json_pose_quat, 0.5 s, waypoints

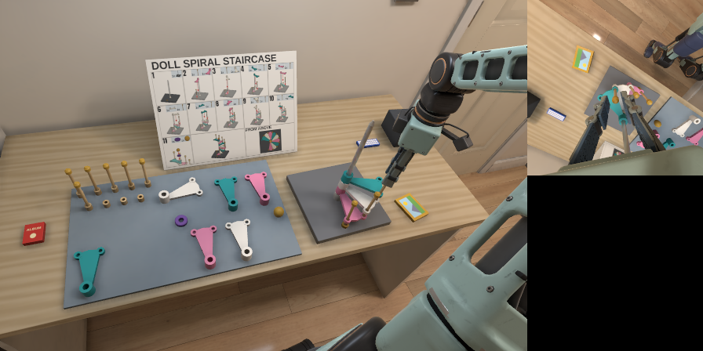R 341 -416 182, 1 0 -100, -58 81 0, 28. Base. Camera 62 152 770, 52 -37 -77, -47 -88 10
{"arm": {"position": [0.341, -0.416, 0.182], "rotation": [0.004, -0.307, 0.952, 0.000], "gripper": 0.028}, "base": [0.000, 0.000, 0.000]}

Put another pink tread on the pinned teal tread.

{"arm": {"position": [0.339, -0.379, 0.230], "rotation": [0.005, -0.280, 0.960, 0.000], "gripper": 0.042}}
